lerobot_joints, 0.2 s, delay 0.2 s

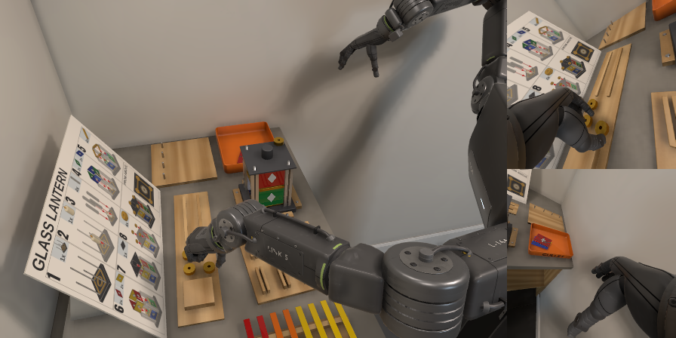R joints 11 124 13 132 97 -67 67, 400 -308 251, 0 0 -100, 95 -32 0, 81, tips 13 -10 103, 18 89 104, 3 90 105, -11 90 102, -24 88 86. L joints 102 42 -116 76 90 -39 21, 662 237 43, 0 0 -100, -96 29 0, 22, tips 12 -15 104, 13 -63 105, 6 -36 62, -8 -34 56, -18 -33 50. Torso joints 656. Base. Camera 450 691 695, 19 -75 -64, -97 -23 -1
{"right_j1.pos": 11.1, "right_j2.pos": 124.5, "right_j3.pos": 12.6, "right_j4.pos": 131.5, "right_j5.pos": 97.5, "right_j6.pos": -67.0, "right_j7.pos": 67.4, "right_grip.pos": 100, "right_thumb_x.pos": 12.6, "right_thumb_y.pos": -10.4, "right_thumb_z.pos": 103.3, "right_index_x.pos": 17.7, "right_index_y.pos": 89.0, "right_index_z.pos": 104.3, "right_middle_x.pos": 3.3, "right_middle_y.pos": 89.6, "right_middle_z.pos": 105.3, "right_ring_x.pos": -10.5, "right_ring_y.pos": 89.9, "right_ring_z.pos": 102.2, "right_little_x.pos": -23.7, "right_little_y.pos": 87.8, "right_little_z.pos": 85.8, "left_j1.pos": 101.6, "left_j2.pos": 42.1, "left_j3.pos": -116.2, "left_j4.pos": 76.5, "left_j5.pos": 90.0, "left_j6.pos": -39.0, "left_j7.pos": 21.2, "left_grip.pos": 27, "left_thumb_x.pos": 12.3, "left_thumb_y.pos": -15.1, "left_thumb_z.pos": 104.0, "left_index_x.pos": 12.8, "left_index_y.pos": -63.3, "left_index_z.pos": 105.3, "left_middle_x.pos": 5.5, "left_middle_y.pos": -36.4, "left_middle_z.pos": 62.2, "left_ring_x.pos": -8.4, "left_ring_y.pos": -33.8, "left_ring_z.pos": 55.5, "left_little_x.pos": -18.2, "left_little_y.pos": -32.5, "left_little_z.pos": 50.0, "t1.pos": 655.8, "forward.pos": 0.0, "left.pos": 0.0, "turn_left.pos": 0.0}

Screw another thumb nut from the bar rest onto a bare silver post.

{"right_j1.pos": 11.1, "right_j2.pos": 124.5, "right_j3.pos": 12.6, "right_j4.pos": 131.5, "right_j5.pos": 97.5, "right_j6.pos": -67.0, "right_j7.pos": 67.4, "right_grip.pos": 100, "right_thumb_x.pos": 12.5, "right_thumb_y.pos": -10.3, "right_thumb_z.pos": 103.3, "right_index_x.pos": 17.8, "right_index_y.pos": 89.0, "right_index_z.pos": 104.3, "right_middle_x.pos": 3.3, "right_middle_y.pos": 89.6, "right_middle_z.pos": 105.3, "right_ring_x.pos": -10.6, "right_ring_y.pos": 89.9, "right_ring_z.pos": 102.2, "right_little_x.pos": -23.7, "right_little_y.pos": 87.8, "right_little_z.pos": 85.8, "left_j1.pos": 99.2, "left_j2.pos": 41.9, "left_j3.pos": -116.3, "left_j4.pos": 75.6, "left_j5.pos": 88.7, "left_j6.pos": -36.9, "left_j7.pos": 21.5, "left_grip.pos": 28, "left_thumb_x.pos": 12.5, "left_thumb_y.pos": -14.9, "left_thumb_z.pos": 104.0, "left_index_x.pos": 12.8, "left_index_y.pos": -63.2, "left_index_z.pos": 105.2, "left_middle_x.pos": 5.5, "left_middle_y.pos": -36.4, "left_middle_z.pos": 62.1, "left_ring_x.pos": -8.5, "left_ring_y.pos": -33.9, "left_ring_z.pos": 55.2, "left_little_x.pos": -18.0, "left_little_y.pos": -32.5, "left_little_z.pos": 50.0, "t1.pos": 655.8, "forward.pos": 0.0, "left.pos": 0.0, "turn_left.pos": 0.0}
